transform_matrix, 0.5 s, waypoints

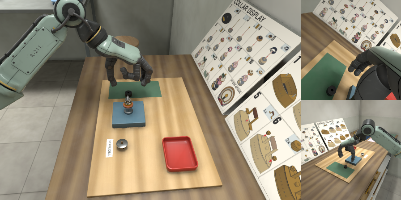R 790 209 88, 5 -2 -100, 98 -20 5, 77, tips 19 9 149, 30 104 150, 8 106 150, -13 48 79. Camera 685 -341 480, 24 72 -65, 96 -30 3
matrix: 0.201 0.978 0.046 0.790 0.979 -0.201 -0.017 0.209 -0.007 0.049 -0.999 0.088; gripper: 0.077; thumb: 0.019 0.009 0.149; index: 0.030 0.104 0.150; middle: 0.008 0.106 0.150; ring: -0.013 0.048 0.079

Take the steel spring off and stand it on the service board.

matrix: 0.202 0.978 0.051 0.779 0.979 -0.202 -0.009 0.165 0.001 0.051 -0.999 0.114; gripper: 0.039; thumb: 0.019 0.028 0.149; index: 0.031 0.083 0.150; middle: 0.008 0.085 0.150; ring: -0.014 0.049 0.079
